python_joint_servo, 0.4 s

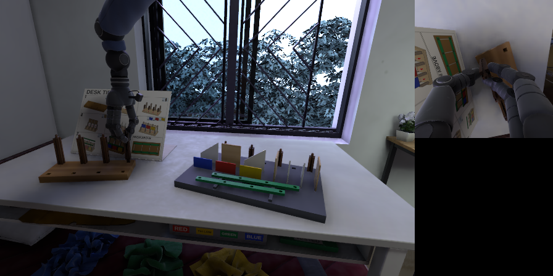R joints 102 23 -117 99 -69 11 -14, 751 -74 123, -7 -3 -100, -100 3 7, 5, tips 0 -16 176, 15 17 178, -15 6 176. Torso joints 728. Base. Camera 147 -626 367, 89 34 -31, 36 -93 1
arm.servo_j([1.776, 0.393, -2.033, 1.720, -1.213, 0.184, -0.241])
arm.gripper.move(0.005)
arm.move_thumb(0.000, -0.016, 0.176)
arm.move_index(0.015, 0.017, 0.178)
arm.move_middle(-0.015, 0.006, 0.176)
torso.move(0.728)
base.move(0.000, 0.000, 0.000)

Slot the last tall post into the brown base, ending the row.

arm.servo_j([1.769, 0.393, -2.036, 1.716, -1.209, 0.178, -0.243])
arm.gripper.move(0.000)
arm.move_thumb(0.000, -0.013, 0.175)
arm.move_index(0.015, 0.012, 0.176)
arm.move_middle(-0.015, 0.007, 0.176)
